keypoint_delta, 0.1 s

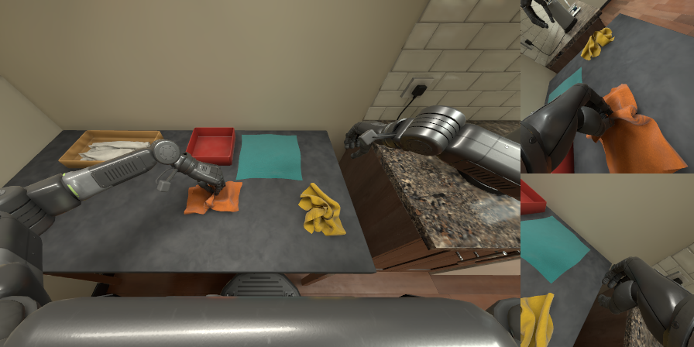R 287 390 388, -2 99 14, -13 -14 98, 22, tips 15 29 124, 21 65 125, 4 65 125, -13 65 122, -28 67 109. L -165 549 331, 0 100 0, -100 0 0, 0, tips 13 -37 124, 20 -50 125, 2 -50 125, -13 -47 121, -28 -49 109. Base. Head 0 53. Camera 593, 0 80 60, 100 0 0

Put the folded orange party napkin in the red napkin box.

R500500500501501496499500505t500500500i500501501m500500500r500500500l500500500 L499477501501500499501500499t506464482i500518491m503510495r500500500l500500500
